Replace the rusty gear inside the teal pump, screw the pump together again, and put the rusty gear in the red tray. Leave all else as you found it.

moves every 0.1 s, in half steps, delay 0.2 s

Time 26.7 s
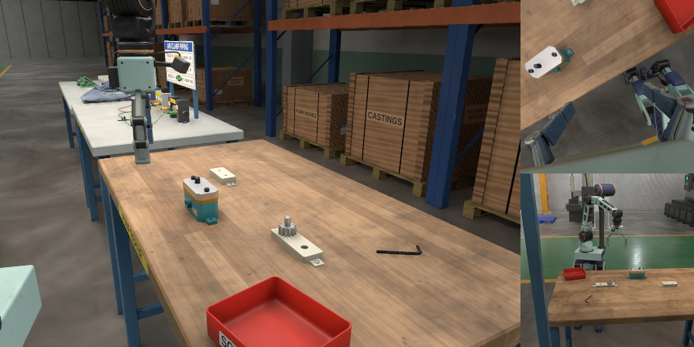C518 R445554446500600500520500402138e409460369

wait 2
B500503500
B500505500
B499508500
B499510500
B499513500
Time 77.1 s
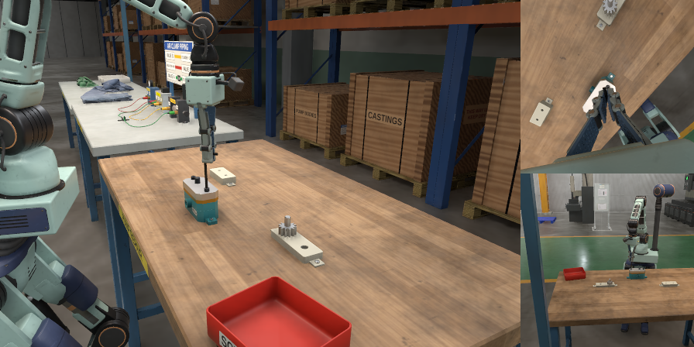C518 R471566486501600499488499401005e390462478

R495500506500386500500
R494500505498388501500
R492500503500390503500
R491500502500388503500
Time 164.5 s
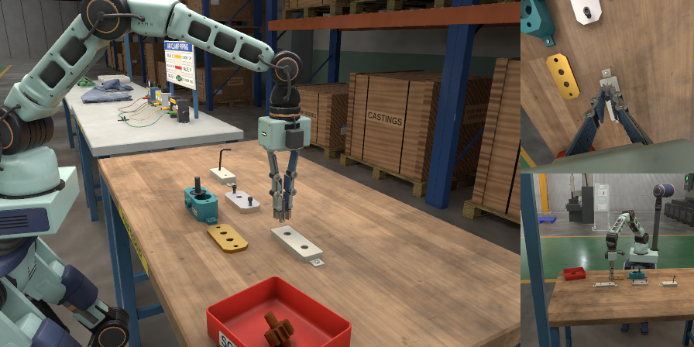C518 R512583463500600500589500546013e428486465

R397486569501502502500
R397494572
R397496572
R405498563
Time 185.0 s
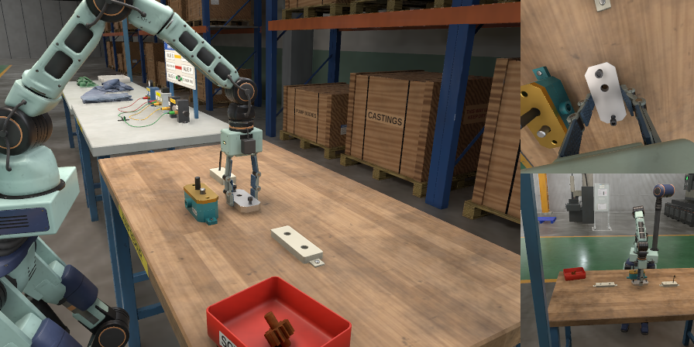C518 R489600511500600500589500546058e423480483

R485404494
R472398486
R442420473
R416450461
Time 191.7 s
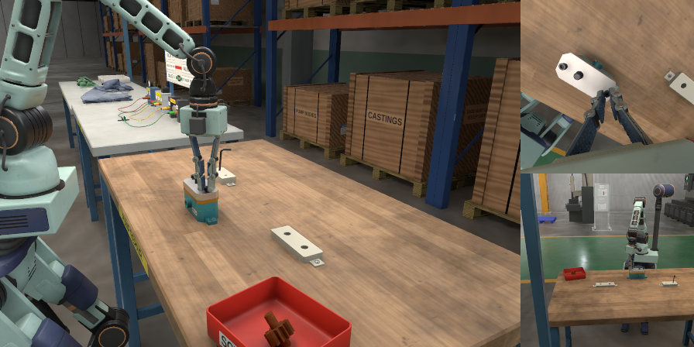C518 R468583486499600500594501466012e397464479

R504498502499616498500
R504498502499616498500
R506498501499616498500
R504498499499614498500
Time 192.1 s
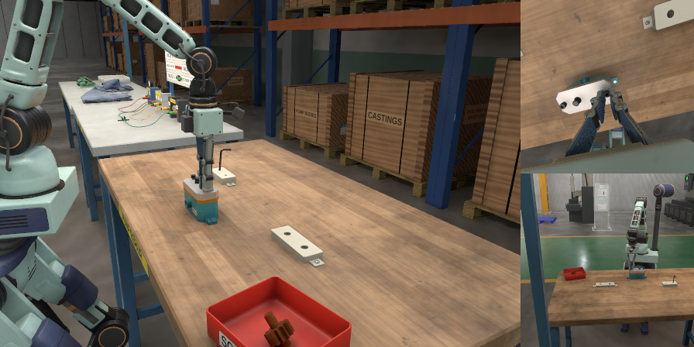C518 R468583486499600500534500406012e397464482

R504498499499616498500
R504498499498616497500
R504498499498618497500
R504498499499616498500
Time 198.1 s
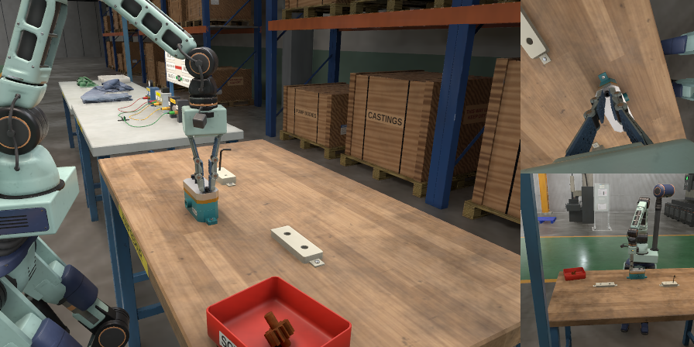C518 R468584487499600500401499483012e396464488

R502498499499616498500
R502498499497600500510
R502498499497520500506
R500500500499432498500
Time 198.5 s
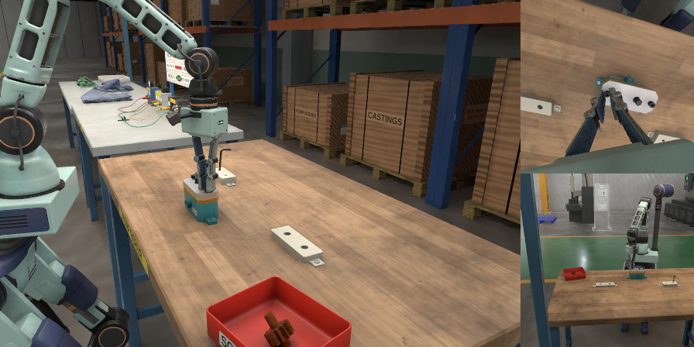C518 R469584487500600501423499564012e396464491

R499502498500390500500
R499500498500384500500
R500500500500384500500
R500500500501384502500
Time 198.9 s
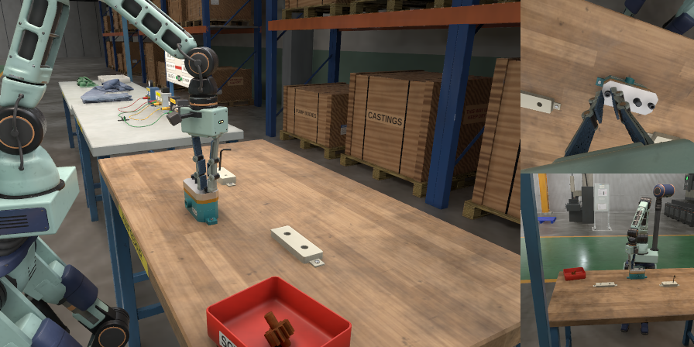C518 R469584486500600500409500542018e396464490

R500500500501384502500
R500500500500386500500
R500500500500384500500
R500500500501386502500
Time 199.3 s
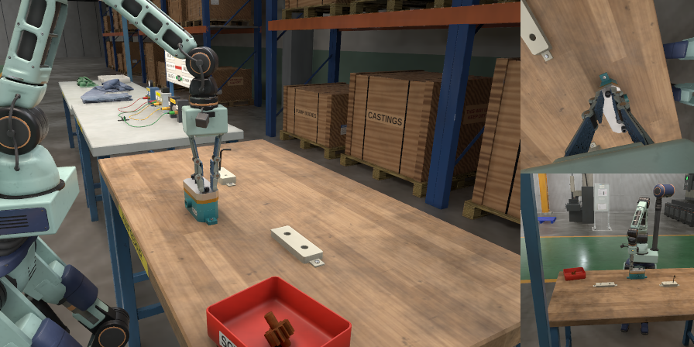C518 R469584486500600500410500457018e396464487

R499502498501386502500
R499500498500384500500
R500500500500384500500
R500500500500384500500
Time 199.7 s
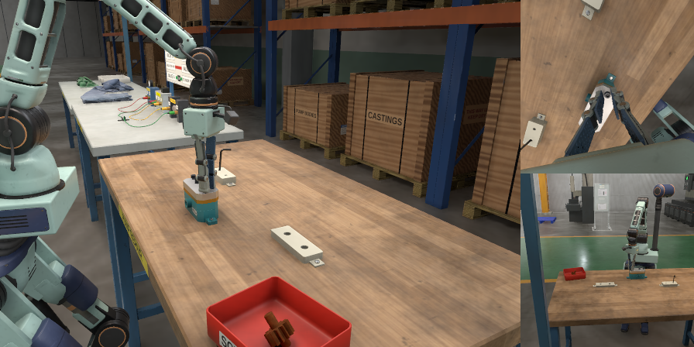C518 R469584486500600500475500403018e397464484

R500500500501384502500
R500500500501382502500
R500500500500382500500
R500500500500386500500
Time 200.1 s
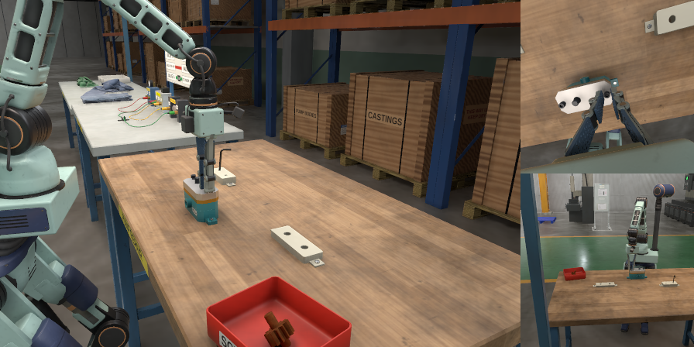C518 R469584486500600500557500418018e396464482

R500500500500384500500
R500502500501386502500
R500500500501384502500
R500500500500384500500e502502479
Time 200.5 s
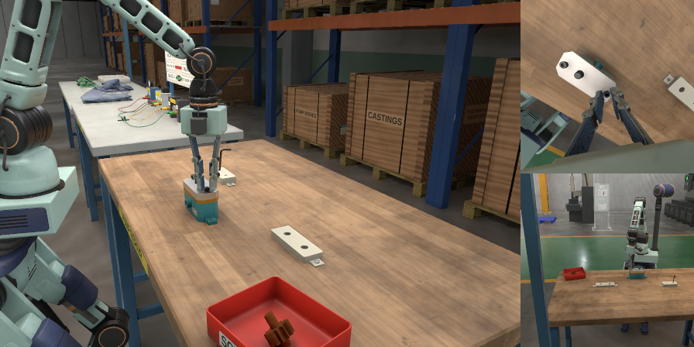C518 R469584486500600500600500492018e397464479

R500500500500386500500
R500500500500394500500
R500500500500432500500
R500500500500476500500
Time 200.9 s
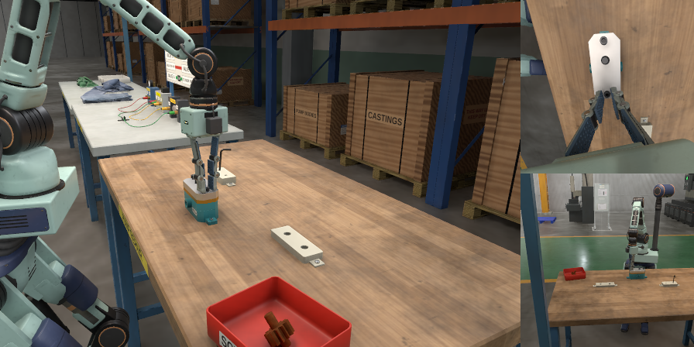C518 R469584486500600499571501571018e397464475

hold
hold
R500500500500548500491
R500500500500596500500
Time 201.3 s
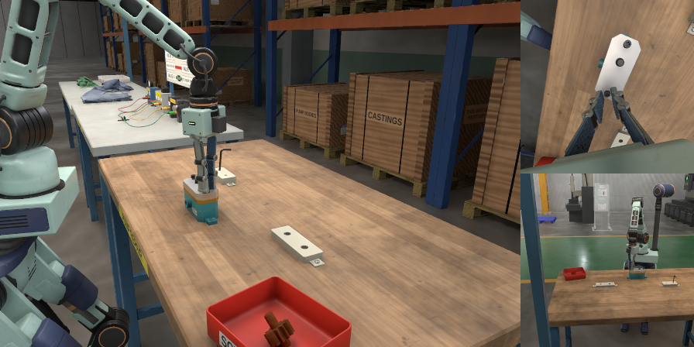C518 R469584486500600499546501589018e397464474

R500500500500616500500
R500500500500616500495
R501500502499614498500
R501500502499616498495
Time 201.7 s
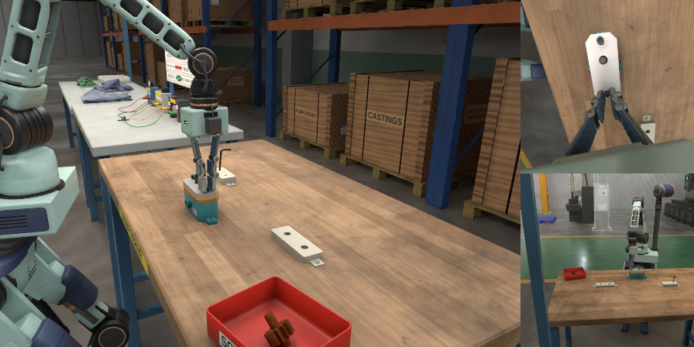C518 R469584486499600500587501549012e397464476

R501500502499616498504
R501500502499618498500
R504500502499614498500
R504500502500616497500
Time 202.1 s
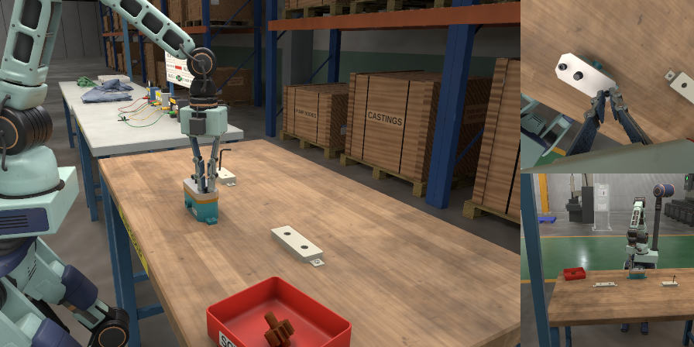C518 R468584486499600500594500465012e397464479

R504500502500616497500
R506500501499614498500
R506500501499618498500
R504500499499616498500
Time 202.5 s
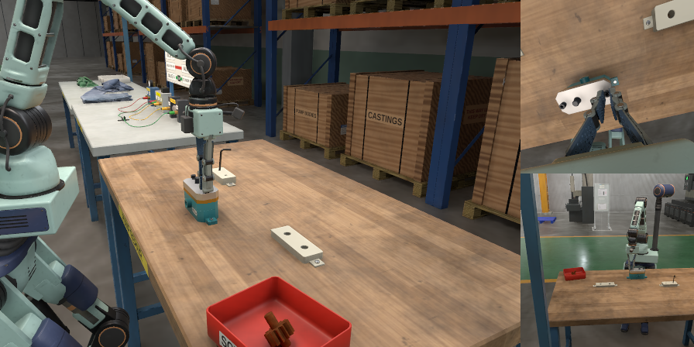C518 R468584486499600500535500406012e397464482

R504500499498616497500
R504500499498614497500
R504498499499616498500
R504498499499618498500
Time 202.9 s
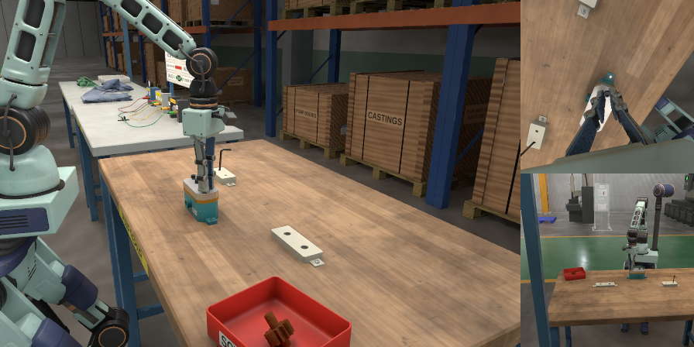C518 R468584487499600500450500413012e397464485

R503498498499614498500
R503498498499616498500
R503498498499616498500
R503498498497616500500
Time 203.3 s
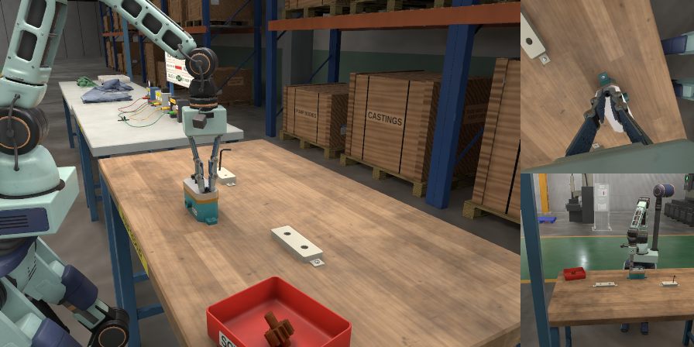C518 R468584487499600500401499483012e396464487

R502498499497614500500
R502498499499598498510
R500498497499520498506
R500498497500430500500
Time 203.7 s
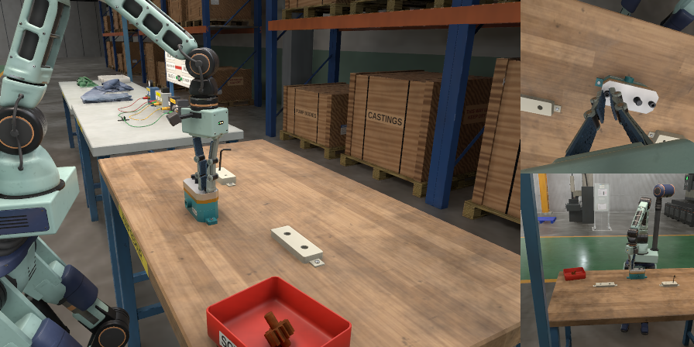C518 R469584487499600500423499564012e397464491

R500500500500390500500
R500502500500384500500
R498500501500384500500
R500500500500386500500
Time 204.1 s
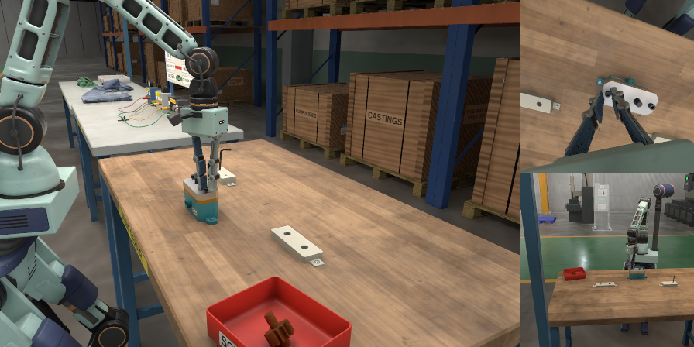C518 R469584486500600500409500541018e396464489

R500500500501384502500
R500500500501384502500
R500500500500384500500
R498500501500384500500
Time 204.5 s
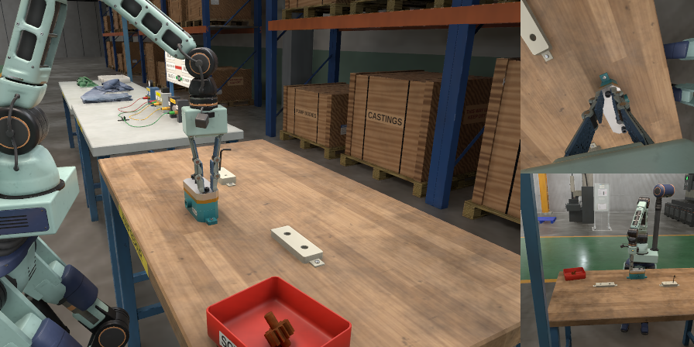C518 R469584486500600500410500457018e396464487

R498500501501386502500
R500502500501386502500
R500502497500384500500
R500500500500386500500
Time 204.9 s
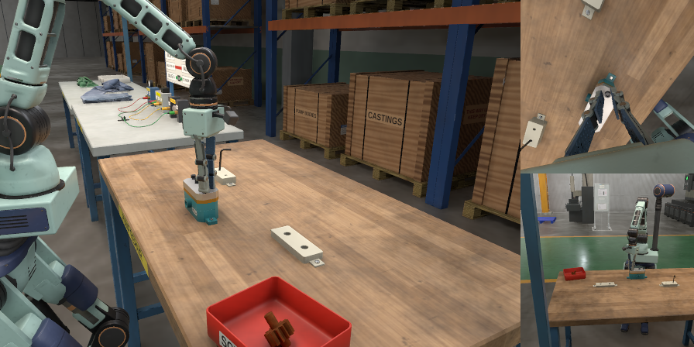C518 R469584487500600500474500403018e396464484

R500498500500384500500
R500500500500382500500
R500500500501384502500
R500500500501386502500
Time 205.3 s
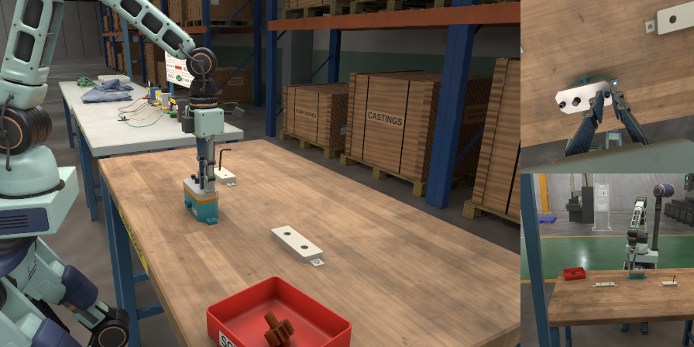C518 R469584486500600500558500419018e397464481

R500500497500384500500
R499500498500384500500
R500500500500384500500
R501502502500384500500
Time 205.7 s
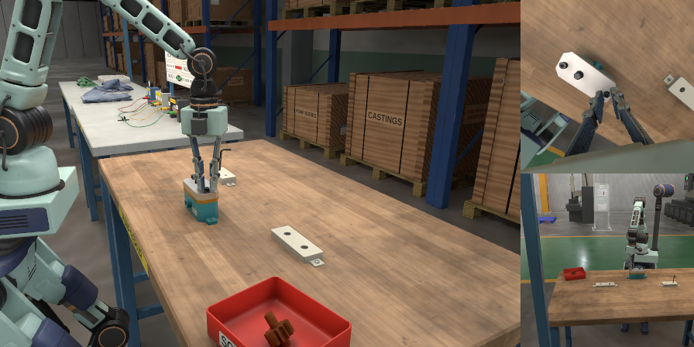C518 R469584486500600500600500492018e397464478

R500500500501384502500
R500500500501392502500
R500500500500434500500
hold
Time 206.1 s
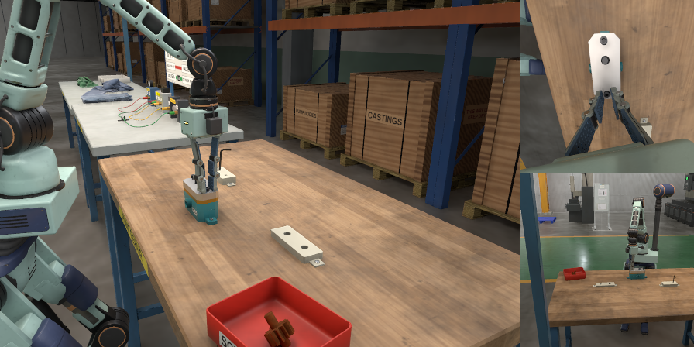C518 R469584486500600500570500572018e397464475

hold
hold
R500500500500500500491
hold
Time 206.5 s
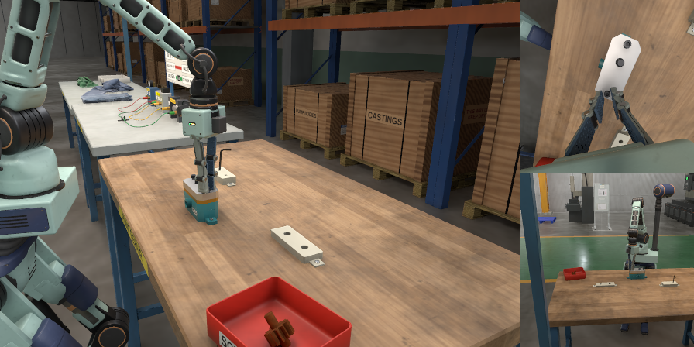C518 R469584486500600499546501589018e397464475

hold
R500500500500500500495
hold
hold
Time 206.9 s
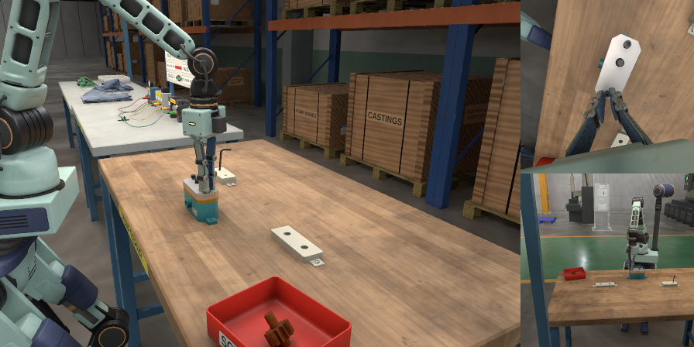C518 R469584486500600499546501589012e397464475

R500500500500522500504
R500500500500562500500
R500500500500590500500
R500500500500600500500
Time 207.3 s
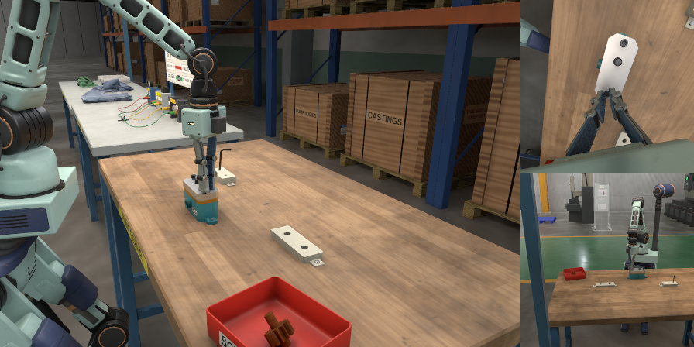C518 R469584486500600500556501583011e397464475

R500500500499600498500
R501500502499600498500
R501500502499598498500
R501500502500598500500
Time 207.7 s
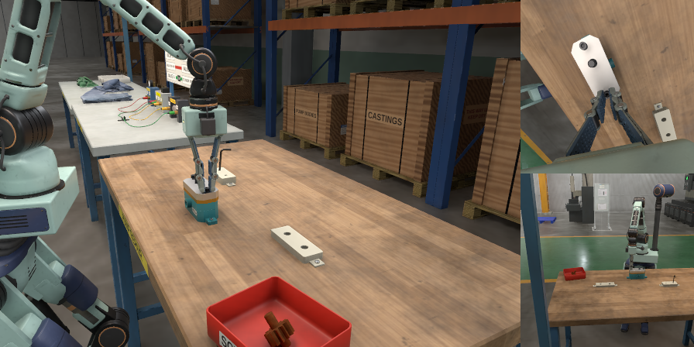C518 R468584486500600500597500522011e397464477

R503500500500600500500
R503500500499600498500
R503500500499598498500
R503500500499598498500
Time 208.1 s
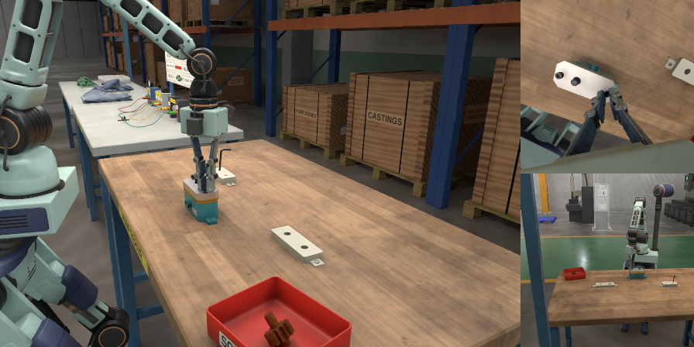C518 R468584486499600500586501450011e397464480

R503500500500600497500
R503500500500598497500
R504500499499600498500
R504500499500600500500
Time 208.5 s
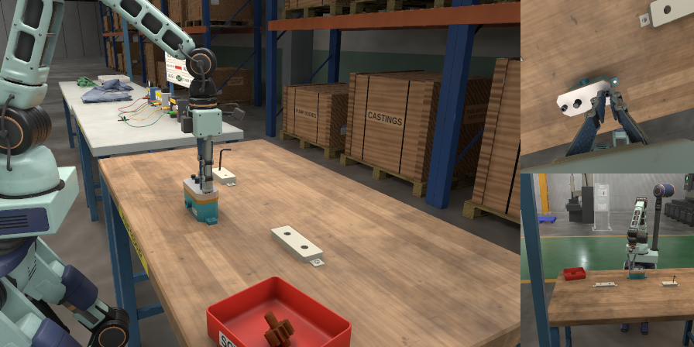C518 R468584486500600500530500405011e397464482

R504500499499600498500
R504500499499598498500
R504500499499598498500
R504500499499598498500
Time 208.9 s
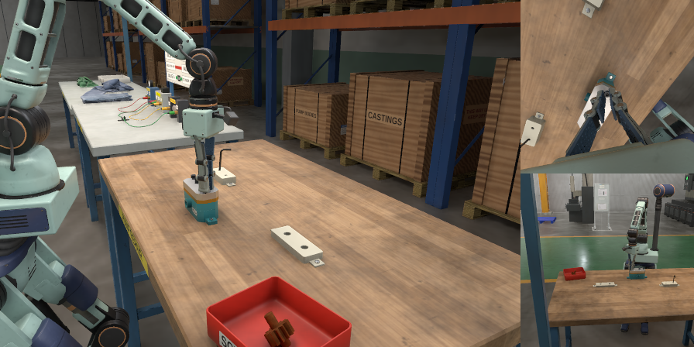C518 R468584487499600500457499410011e397464485

R504500499499600498500
R503500498499598498500
R503500498499600498500
R503500498499600498500
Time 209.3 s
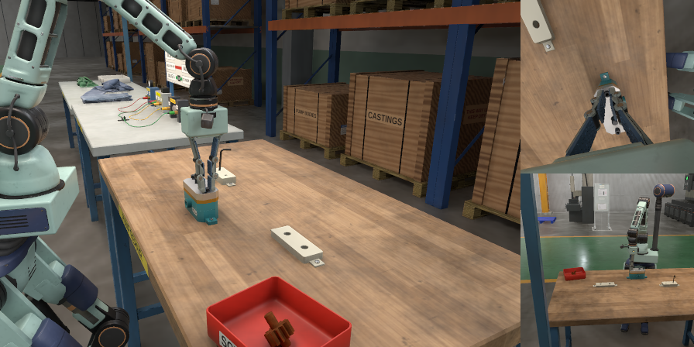C518 R468584487499600500407499463011e397464487

R503500498499584498500
R502500499499558498500
R502500499499540498500
R502500499500534500500
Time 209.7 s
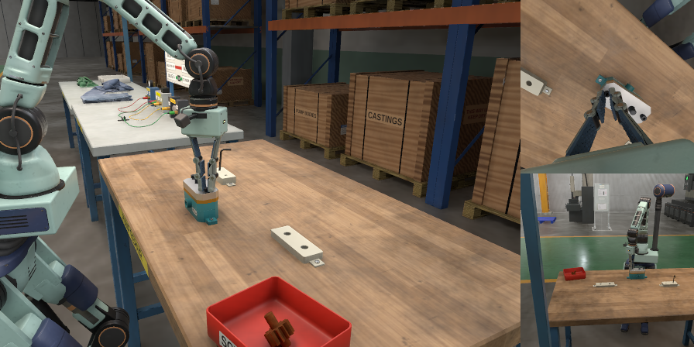C518 R468584487500600500404499528011e397464489

R502500499500532500500
R502500499500532500500
R502500499499548498500
R502500499499574498500
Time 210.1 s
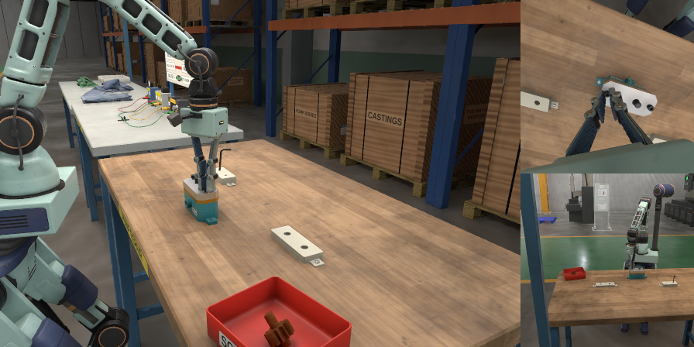C518 R469584487500600500414500552011e396464490

R502500499500570500500
R502500499500536500500
hold
R500500500500496500500
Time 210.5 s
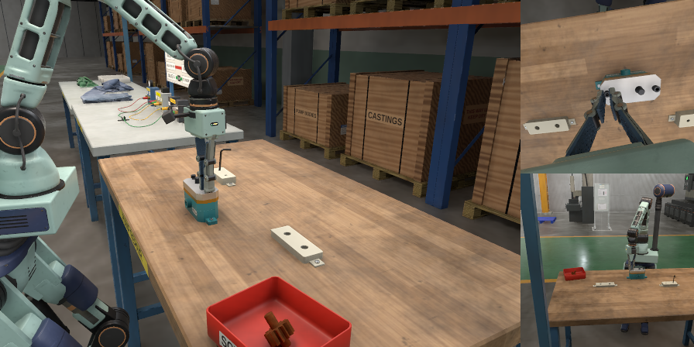C518 R469584486500600500445500583011e396465492

hold
hold
hold
hold
